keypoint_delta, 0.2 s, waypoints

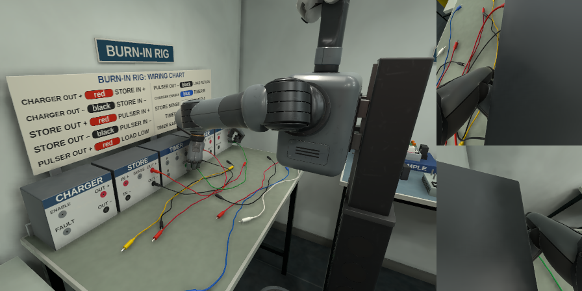R 87 461 1359, -34 94 5, 81 27 52, 0, tips 14 37 106, 25 56 109, 6 45 63, -14 43 56. L -128 460 1004, -15 90 41, -3 -42 91, 0, tips 14 -37 106, 25 -56 109, 6 -45 64, -14 -43 56. Base. Camera 495, 0 33 94, 100 0 0

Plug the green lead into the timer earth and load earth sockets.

R505505526471480451469488448t508520488i499478483m500500500r500500500 L477508480526470547529482545t509480487i499521483m500500500r500500500 B500500500
